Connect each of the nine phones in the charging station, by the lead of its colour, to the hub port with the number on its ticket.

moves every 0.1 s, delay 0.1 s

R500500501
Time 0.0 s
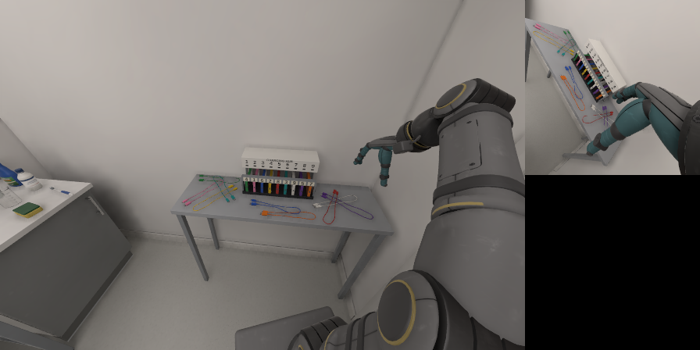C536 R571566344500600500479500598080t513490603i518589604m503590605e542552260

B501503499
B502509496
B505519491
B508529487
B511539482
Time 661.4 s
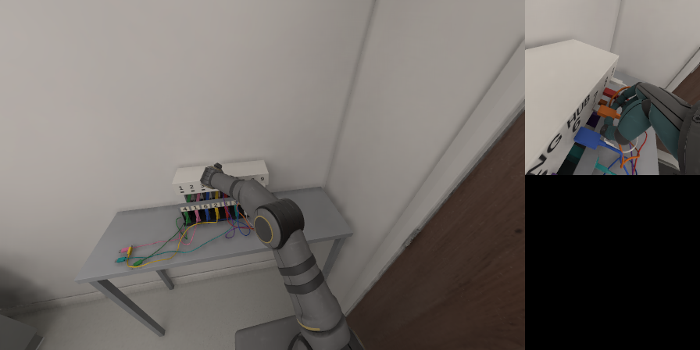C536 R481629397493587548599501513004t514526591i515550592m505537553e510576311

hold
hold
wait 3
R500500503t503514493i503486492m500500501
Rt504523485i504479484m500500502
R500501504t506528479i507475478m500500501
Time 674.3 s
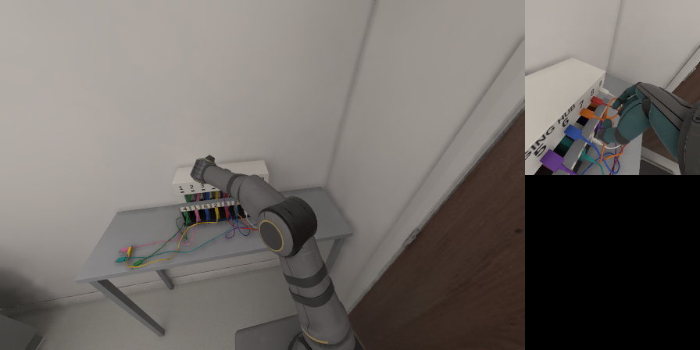C536 R478612386490586549598501518012t514522591i514558591m505537563e512566301

R500499500
hold
hold
hold
R496500497500497500500
R489500493500492500500
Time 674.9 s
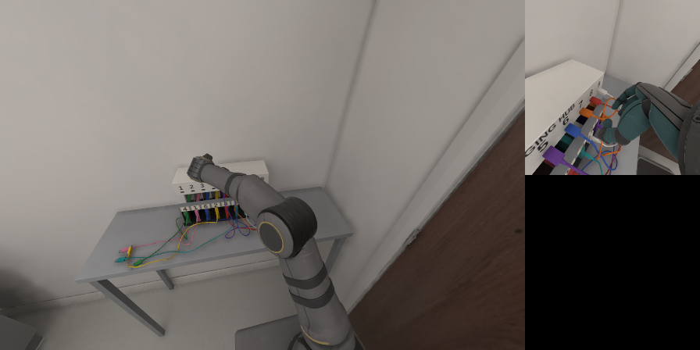C536 R477612386490586549598501518012t514522590i514557591m505537562e512566301

R478501485499485499500
R469501480499480499500e505491489
R462503475499475498500
R458505474499472498500
R457508474499470498500
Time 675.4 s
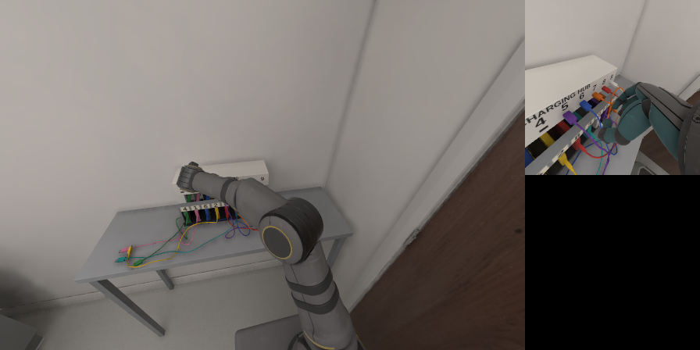C536 R463613377478587543588499547012t514522590i514557591m505537562e514562296

R456511476499469499500
R457515478499469500500
R458518480499468500500
R458520481499468500500
R458520481499467500500
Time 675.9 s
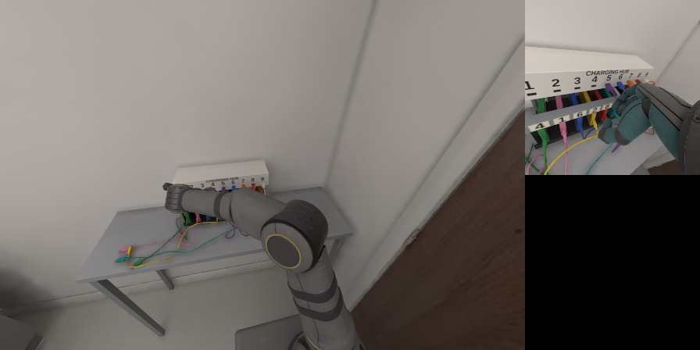C536 R443620366462588528557498582012t514522590i514557591m505537562e514560293

R458521481499467500500
R458520482499467500500
R458521482499468500500
R457521483499468500500e494513519
R457523483499469500500e492517523
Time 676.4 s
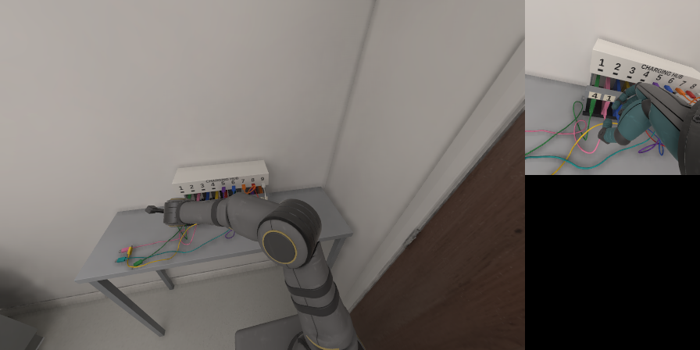C536 R424629357455589506510499599012t514522590i514557591m505537562e512563297

R457525484499469501500e490522526
R457529486499470501500
R456532486499470502500
R456535487499471502500
R456535487499471502500
